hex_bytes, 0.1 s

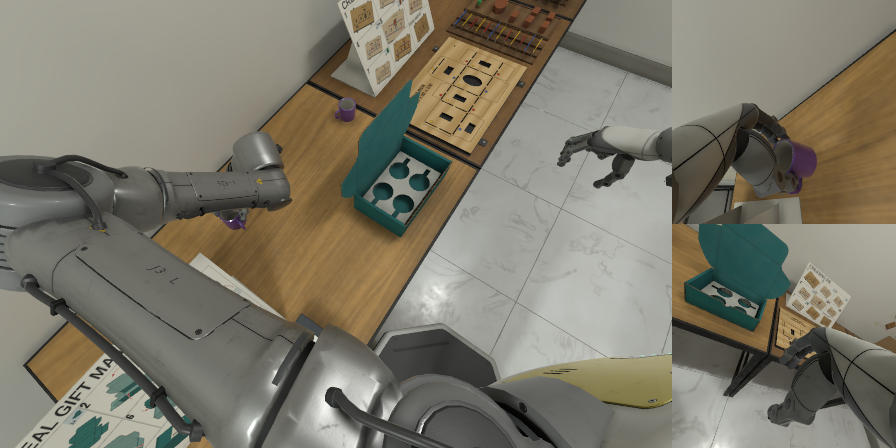R 526 615 393, 0 100 0, -61 0 79, 66, tips 12 10 134, 25 92 136, 6 92 136, -11 43 71. L -286 676 338, -10 95 -31, 96 0 -29, 48, tips 13 -19 134, 26 -83 135, 6 -83 135, -11 -47 60. Base. Camera 1548, -4 91 41, 100 4 0

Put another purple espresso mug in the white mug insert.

8008008008008008005BF80080080080080080080080080080080080083192A7F584B80B8BDADB800800800800800800800800800800800800800800800
